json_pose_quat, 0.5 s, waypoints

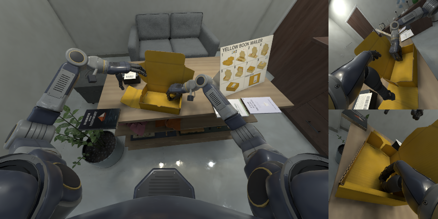R 568 -47 14, 7 18 -98, 37 91 19, 0, tips 16 46 120, 23 55 124, 6 57 124, -10 41 65, -21 40 58. L 552 158 171, 13 -36 -93, -33 86 -38, 96, tips 15 23 117, 21 -116 118, 4 -117 119, -12 -117 115, -28 -114 95. Base. Head 0 54. Camera 103 1 553, 58 0 -81, 0 -100 0
{"right": {"position": [0.568, -0.047, 0.014], "rotation": [0.018, 0.192, 0.977, 0.095], "gripper": 0.000, "thumb": [0.016, 0.046, 0.120], "index": [0.023, 0.055, 0.124], "middle": [0.006, 0.057, 0.124], "ring": [-0.010, 0.041, 0.065], "little": [-0.021, 0.040, 0.058]}, "left": {"position": [0.552, 0.158, 0.171], "rotation": [0.032, -0.176, 0.965, -0.191], "gripper": 0.096, "thumb": [0.015, 0.023, 0.117], "index": [0.021, -0.116, 0.118], "middle": [0.004, -0.117, 0.119], "ring": [-0.012, -0.117, 0.115], "little": [-0.028, -0.114, 0.095]}, "base": [0.000, 0.000, 0.000], "head": [0.000, 0.951]}

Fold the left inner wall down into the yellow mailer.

{"right": {"position": [0.567, -0.048, 0.000], "rotation": [0.014, 0.191, 0.978, 0.085], "gripper": 0.032, "thumb": [0.014, 0.018, 0.128], "index": [0.025, 0.067, 0.128], "middle": [0.007, 0.062, 0.126]}, "left": {"position": [0.555, 0.157, 0.170], "rotation": [0.031, -0.176, 0.965, -0.191], "thumb": [0.014, 0.022, 0.117], "middle": [0.003, -0.117, 0.119]}}
